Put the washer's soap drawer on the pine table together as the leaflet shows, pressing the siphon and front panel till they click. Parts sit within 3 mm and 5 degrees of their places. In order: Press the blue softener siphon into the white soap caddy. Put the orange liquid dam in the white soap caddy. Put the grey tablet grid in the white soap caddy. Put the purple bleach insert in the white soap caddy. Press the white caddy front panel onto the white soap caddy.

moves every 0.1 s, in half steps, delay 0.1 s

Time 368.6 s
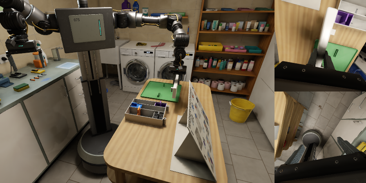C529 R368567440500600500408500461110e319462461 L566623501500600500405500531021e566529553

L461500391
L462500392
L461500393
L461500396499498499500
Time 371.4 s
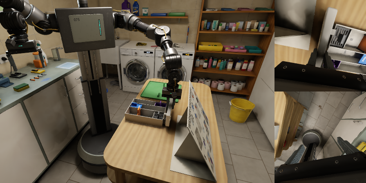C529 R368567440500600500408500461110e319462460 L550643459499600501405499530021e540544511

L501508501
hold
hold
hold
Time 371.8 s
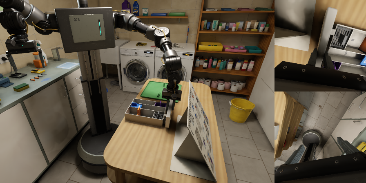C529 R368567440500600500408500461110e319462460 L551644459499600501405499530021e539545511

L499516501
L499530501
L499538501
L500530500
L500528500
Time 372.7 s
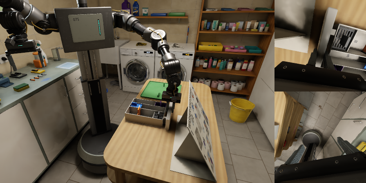C529 R367567441500600500408500461110e320462460 L551649459499600500405499530021e535549509

L499504501
L499496501
L499492501
L499490501
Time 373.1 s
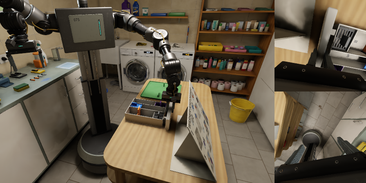C529 R368567440500600500408500461110e319462461 L551649459500600500405500530021e538548510

hold
hold
hold
hold
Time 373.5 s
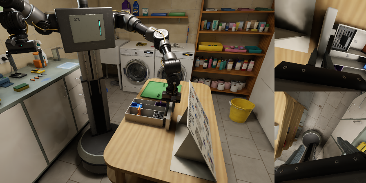C529 R368567440500600500408500461110e319462461 L551648459501600500405501530021e538548511

hold
hold
hold
L497500503
L497504503
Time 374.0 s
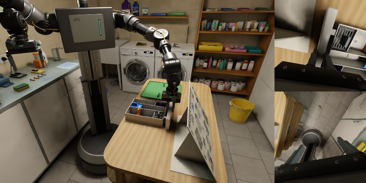C529 R368567440500600500408500461110e319462460 L551648459501600500405501530021e538548511

L499506501
L500502500501500501517
hold
hold
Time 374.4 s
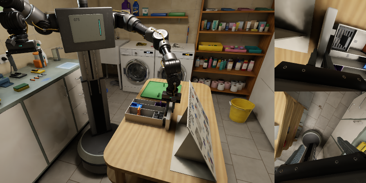C529 R368567440500600500408500461110e319462460 L551649459500600500405500530028e537549510

hold
L499496501
L499476501
L500452500
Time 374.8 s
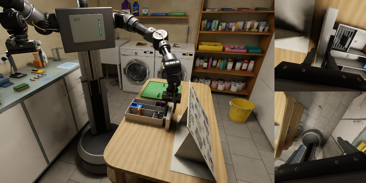C529 R368567440500600500408500461110e319462460 L551649459499600501405499530038e537549510

L500430500
L500420500
L500414500
L501414501e523440514
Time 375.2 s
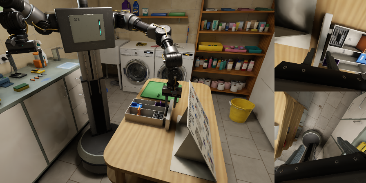C529 R368567440500600500408500461110e319462460 L550637459499600501405499530038e542541512

L499426501e517446511
L500442500e510454504
L499468501
L500486500
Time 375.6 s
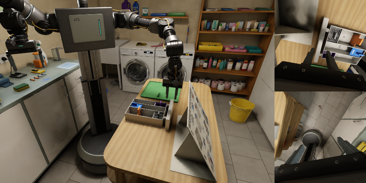C529 R368567440500600500408500461110e319462461 L550622459499600500405499530038e546530515

hold
hold
hold
hold
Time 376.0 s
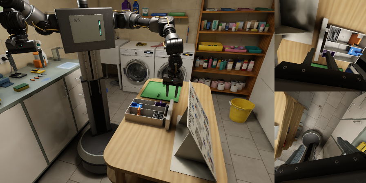C529 R368567440500600500408500461110e319462461 L551621459499600501405499530038e546529515

hold
hold
hold
hold
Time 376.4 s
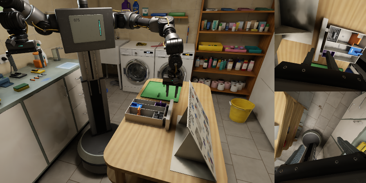C529 R368567440500600500408500461110e319462461 L550621459499600501405499530038e546529515

hold
hold
hold
hold
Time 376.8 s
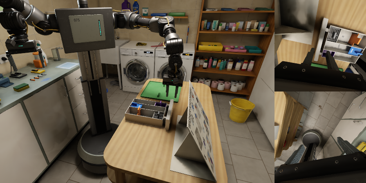C529 R368567440500600500408500461110e319462461 L551621459499600501405499530038e546529515

done
